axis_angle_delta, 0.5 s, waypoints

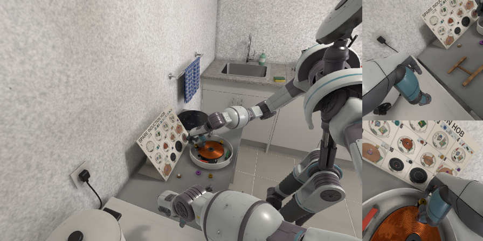R 605 -67 829, 2 -2 -100, 100 -10 2, 14, tips 24 33 133, 26 81 135, 9 54 91. L 521 500 956, 1 0 -100, -95 31 -1, 50, tips 21 -10 153, 21 -106 155, 8 -54 93. Base. Camera 301 879 1702, 33 -76 -56, -93 -37 -4

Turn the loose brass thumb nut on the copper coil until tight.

right position: 0.1 0.3 -0.2; rotation: 0.00 0.02 1.00 55.6; gripper: 1.5; thumb: 0.0 0.0 0.0; index: 0.0 0.2 0.1; middle: 0.0 0.0 0.0
left position: 0.1 0.1 -0.1; rotation: -0.30 0.94 0.18 0.1; gripper: 4.9; thumb: 0.0 0.0 0.0; index: 0.0 0.0 0.0; middle: 0.0 0.0 -0.1
base: 0.0 0.0 0.0
